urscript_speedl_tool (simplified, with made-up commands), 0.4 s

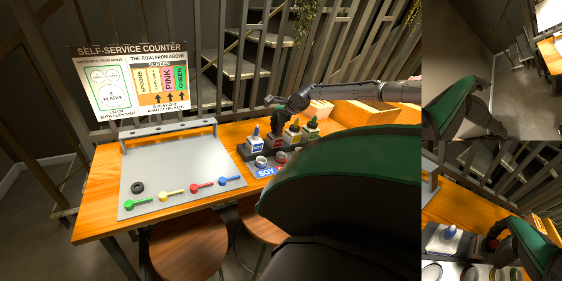R 275 408 635, 1 100 0, 0 0 100, 34, tips 15 20 124, 24 67 126, 7 70 125, -10 42 56, -22 42 51. L -492 -12 -126, 0 100 0, 71 0 -71, 96, tips 15 12 123, 21 -106 124, 4 -106 125, -13 -107 122, -28 -104 102. Base. Head -45 36. Camera 525, 0 59 81, 100 -1 0

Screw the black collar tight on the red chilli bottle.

right: speedl(in_tool([-0.001, 0.002, -0.001, -0.02, -0.01, 1.70]), a=5)
right: rq_move(203)
right: set_thumb([0.000, -0.011, 0.002])
right: set_index([0.003, 0.006, -0.001])
right: set_middle([0.001, 0.006, 0.001])
right: set_ring([0.000, 0.000, 0.000])
right: set_little([0.000, 0.000, 0.000])
left: speedl(in_tool([0.000, 0.000, 0.000, 0.00, 0.00, 0.00]), a=5)
left: rq_move(0)
left: set_thumb([0.000, 0.000, 0.000])
left: set_index([0.000, 0.000, 0.000])
left: set_middle([0.000, 0.000, 0.000])
left: set_ring([0.000, 0.000, 0.000])
left: set_little([0.000, 0.000, 0.000])
set_base([0.000, 0.000, 0.000])
set_head([0.00, 0.00])
